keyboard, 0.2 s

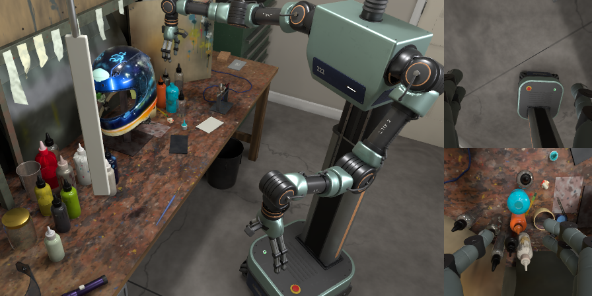R -177 795 1681, 0 100 0, -37 0 -93, 61, tips 0 -40 146, 12 38 147, -12 38 147. L 186 890 682, 0 100 0, -53 0 85, 126, tips 0 75 145, 12 -74 147, -12 -74 147. Camera 1845, 5 62 78, 100 -7 0

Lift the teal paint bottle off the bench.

R> f18 L> f19
